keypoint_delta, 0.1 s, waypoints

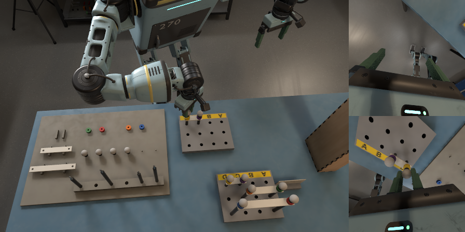R 53 804 518, 0 100 0, -64 0 -77, 23. L 396 694 802, 0 100 0, -90 0 -44, 110. Base. Camera 923, 0 85 53, 100 0 0

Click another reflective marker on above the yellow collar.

R499508501488501482516501515 L500500500500500500500500500 B500500500
